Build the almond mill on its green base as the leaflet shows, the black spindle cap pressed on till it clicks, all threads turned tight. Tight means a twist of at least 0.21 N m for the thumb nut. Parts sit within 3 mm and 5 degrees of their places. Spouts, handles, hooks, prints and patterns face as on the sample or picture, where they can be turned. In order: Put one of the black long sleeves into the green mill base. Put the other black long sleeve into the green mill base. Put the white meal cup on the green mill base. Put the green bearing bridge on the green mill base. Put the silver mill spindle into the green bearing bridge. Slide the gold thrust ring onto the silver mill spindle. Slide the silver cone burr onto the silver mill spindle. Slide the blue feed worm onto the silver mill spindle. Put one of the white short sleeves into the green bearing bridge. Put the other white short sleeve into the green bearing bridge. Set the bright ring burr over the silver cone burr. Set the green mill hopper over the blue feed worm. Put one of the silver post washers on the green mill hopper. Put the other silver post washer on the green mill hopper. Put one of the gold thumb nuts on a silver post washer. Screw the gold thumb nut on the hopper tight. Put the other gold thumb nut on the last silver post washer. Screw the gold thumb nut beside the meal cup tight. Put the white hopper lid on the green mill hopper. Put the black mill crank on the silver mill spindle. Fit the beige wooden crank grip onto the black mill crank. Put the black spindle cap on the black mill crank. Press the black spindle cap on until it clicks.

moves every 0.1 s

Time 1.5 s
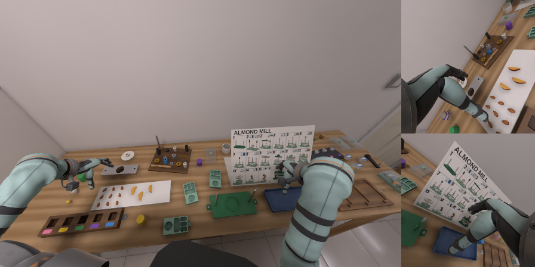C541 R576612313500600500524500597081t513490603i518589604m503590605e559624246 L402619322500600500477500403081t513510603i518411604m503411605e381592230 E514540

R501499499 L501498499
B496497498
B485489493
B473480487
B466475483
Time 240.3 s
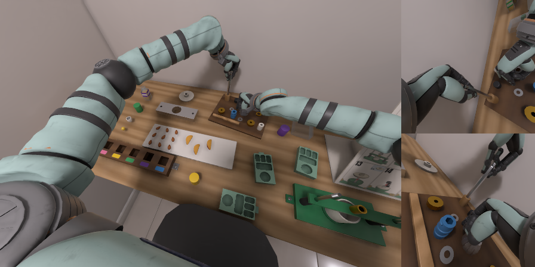C557 R538611356477596518488479597000t518537568i514543605m505537562e601558274 L528585373500600500415500447000t513468604i514452605m505462553e447547322 E517546

L500496500
L497496507
L500496501
L504496493
Ri499507501 L500496500
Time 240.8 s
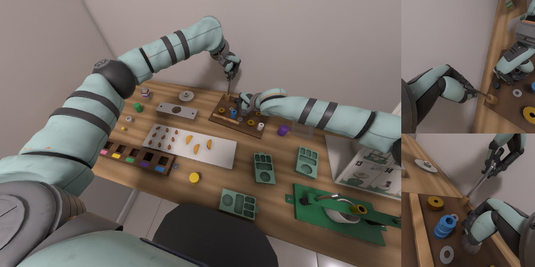C557 R538611356477596518488479597000t518537568i514543605m505537562e601558274 L528585372500600500415500447000t512468604i514452605m505462553e447547322 E517546

Ri499508501 L496496507
Ri499508501 L500496501
Ri499508501 L504496493
Ri499507501 L500496500
Ri498507501 L497496507
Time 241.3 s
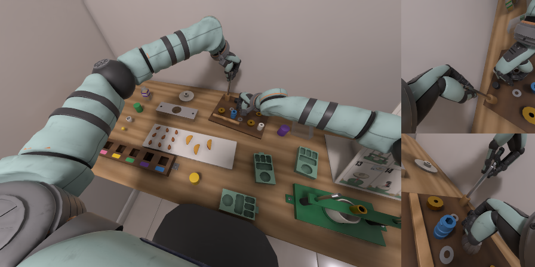C557 R538611356478596518488479597000t518537568i514543605m505537562e601558273 L528585373500600500415500447000t512468604i514452605m505462553e447547322 E517546

L500496501
L504496493
L500496500
L497496507
L500496501
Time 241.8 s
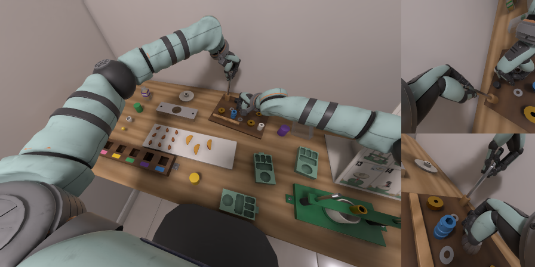C557 R538611356477596518488479597000t518537568i514543605m505537562e601558274 L528585374500600500415500447000t513468604i514452605m505462553e447547322 E517546

L504496493
L500496500
L496496507
L500496501
L504496494
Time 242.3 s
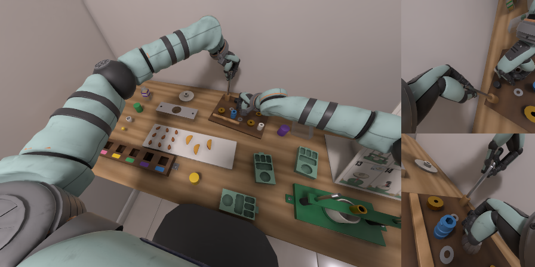C557 R538611356477596518488479597000t518537568i514543605m505537562e601558274 L528585373500600500415500447000t513468604i514452605m505462553e447547322 E517546

Ri499507501 L501496500
Ri499507501 L497495507t505470484m500500499
L500495501
Ri499507501 L504496493
Ri499507501 L500496499
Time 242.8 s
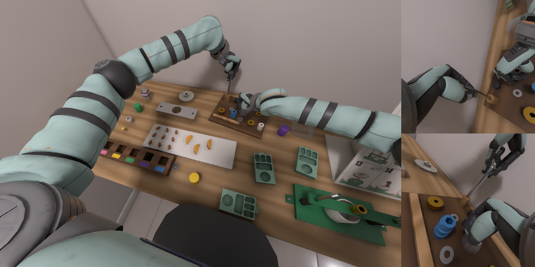C557 R538611356477596518488479597000t518537568i514543605m505537562e601558274 L528584372500600500415500447000t513468604i514452605m505462552e447547322 E517546

Ri499508501 L496496507
Ri499508501 L498496504
Ri499507501 L501496498
Ri498507501 L501496498
hold
